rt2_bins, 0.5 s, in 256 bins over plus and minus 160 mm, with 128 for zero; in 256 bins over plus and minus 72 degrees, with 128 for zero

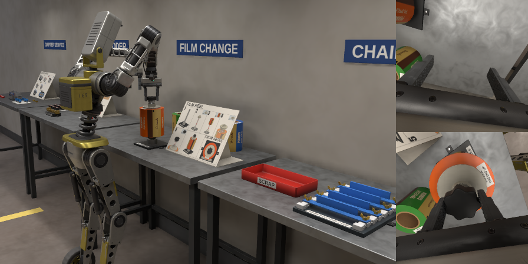R 348 -94 275, 0 1 -100, -93 36 0, 56. L 409 171 317, -1 0 -100, -3 100 0, 97. Base. Camera -1002 -1983 588, 66 72 -21, 74 -67 1

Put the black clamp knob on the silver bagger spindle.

0 129 129 130 128 128 106 149 128 128 128 128 128 128 29 128 128 128
